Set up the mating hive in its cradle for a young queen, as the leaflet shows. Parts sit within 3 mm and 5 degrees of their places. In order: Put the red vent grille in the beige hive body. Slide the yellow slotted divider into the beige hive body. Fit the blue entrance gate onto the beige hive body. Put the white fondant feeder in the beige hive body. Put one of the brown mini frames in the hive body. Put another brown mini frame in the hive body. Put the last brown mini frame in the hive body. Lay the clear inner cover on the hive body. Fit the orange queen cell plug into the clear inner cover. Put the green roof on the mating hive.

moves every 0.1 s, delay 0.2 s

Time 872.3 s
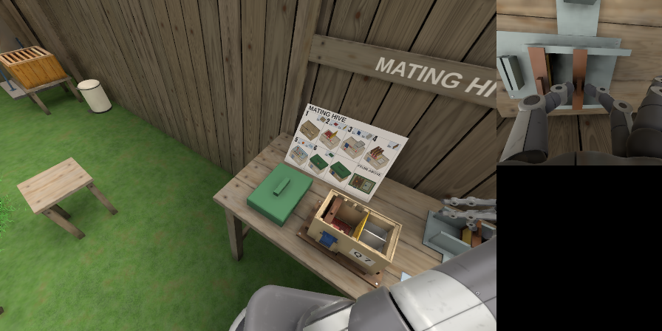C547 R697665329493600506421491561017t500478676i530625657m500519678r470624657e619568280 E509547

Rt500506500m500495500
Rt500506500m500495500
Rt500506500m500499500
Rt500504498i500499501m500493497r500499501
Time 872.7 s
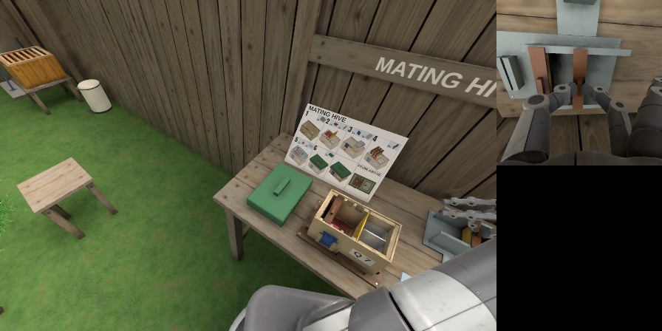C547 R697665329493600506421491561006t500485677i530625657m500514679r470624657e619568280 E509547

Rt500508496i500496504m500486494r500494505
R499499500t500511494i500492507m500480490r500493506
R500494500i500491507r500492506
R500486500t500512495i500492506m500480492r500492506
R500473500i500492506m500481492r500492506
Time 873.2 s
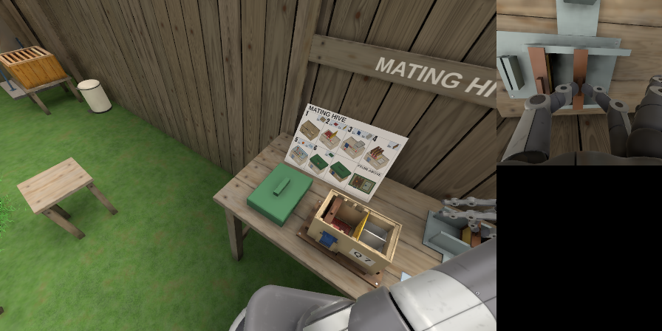C547 R697665329493600506421491561003t500487676i530621660m500513678r470620661e619568280 E509547

R499462500i500492505r500492505
R495458500i500492505r500492505
R489458501i500494504r500492505
R474464502i500493504r500492505
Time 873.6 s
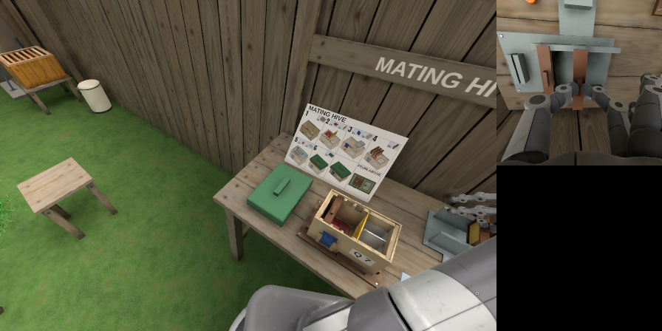C547 R697654329493600506421491560002t500487676i530610668m500512678r470610668e616564280 E509547

R458470504i500495503r500492504
R448475505
R444480505i500498501r500495502
R442485506
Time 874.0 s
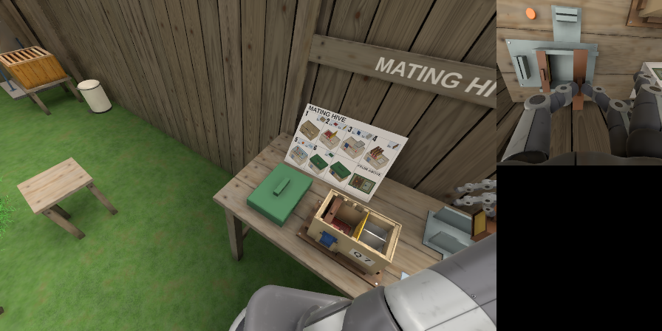C547 R686638330493600506421491561002t500487676i530602674m500512678r470600674e606552277 E509547

R441487506
R442488505
R442489506
R441491506
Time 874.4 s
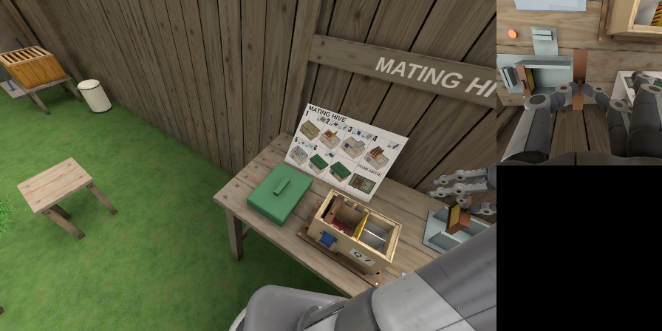C547 R661631332494600506421491561002t500487676i530600674m500512678r470596676e587537273 E509547

R441491506
R442491505
R442492506
R441494506
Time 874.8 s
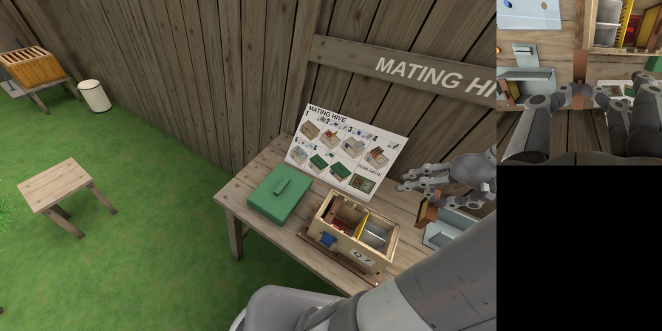C547 R635626334494600506421491561002t500487676i530600675m500512678r470596676e568529268 E509547

R441495506
R441497506
R442501505
R446507505
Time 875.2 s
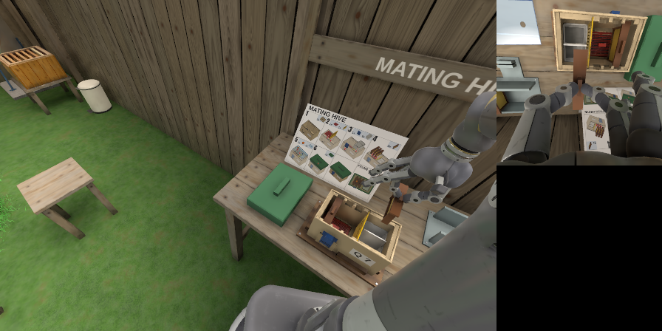C547 R609624336494600506421491561002t500487676i530600675m500512678r470596676e551525261 E509547

R453512505
R469516503
R485516501
R496510501
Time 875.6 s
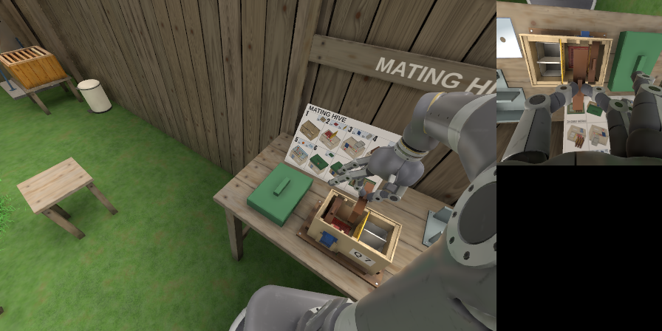C547 R585626338494600506421491561002t500487676i530600675m500512678r470596676e540524256 E509547

hold
hold
hold
R501502500
